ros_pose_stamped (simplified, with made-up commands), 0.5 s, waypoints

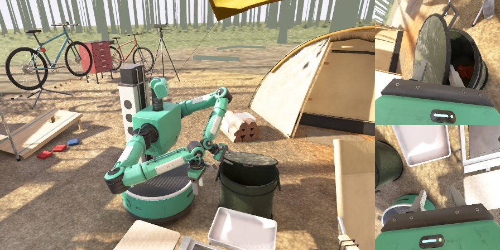R 502 -422 590, 5 0 -100, -4 -100 0, 60. L 572 15 517, 76 36 -54, -22 -64 -74, 53. Camera 846 -1299 1341, -37 84 -40, 92 40 -3
right_pose: {position: {x: 0.5017, y: -0.4218, z: 0.5904}, orientation: {x: -1.000, y: 0.019, z: -0.024, w: 0.001}}
right_gripper: {position: 0.0602}
left_pose: {position: {x: 0.5717, y: 0.0153, z: 0.5165}, orientation: {x: -0.835, y: 0.269, z: -0.352, w: 0.327}}
left_gripper: {position: 0.0534}

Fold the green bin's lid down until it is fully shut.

right_pose: {position: {x: 0.5021, y: -0.4212, z: 0.5899}, orientation: {x: -1.000, y: 0.019, z: -0.023, w: 0.000}}
left_pose: {position: {x: 0.5675, y: -0.0045, z: 0.4518}, orientation: {x: -0.831, y: 0.325, z: -0.306, w: 0.332}}
left_gripper: {position: 0.0564}
